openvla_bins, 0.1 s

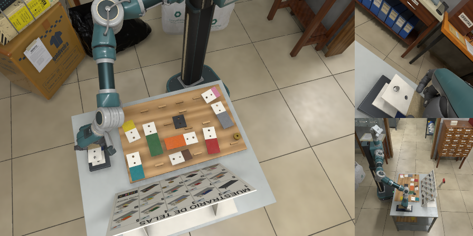R -316 111 920, -3 39 92, -97 23 -13, 27, tips 17 19 107, 16 78 108, 6 45 63, -10 43 56, -22 42 51. Base. Camera 946, 3 -43 -90

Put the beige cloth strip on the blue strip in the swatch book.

128 130 133 128 128 128 11 128 128 128 128 128 128 128 128 128 128 128 128 128 128 128 128 128 128
